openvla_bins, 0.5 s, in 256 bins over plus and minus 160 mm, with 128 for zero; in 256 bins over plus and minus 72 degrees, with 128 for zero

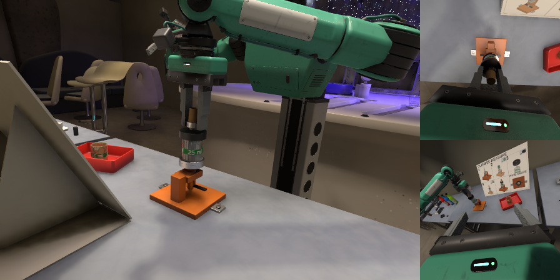R -155 -318 887, -16 59 -79, -94 14 30, 110. L -31 -36 505, -6 96 29, -74 -23 63, 32. Camera 275, 6 -96 -28

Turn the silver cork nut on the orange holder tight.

128 128 128 128 128 128 255 128 128 128 134 30 98 73
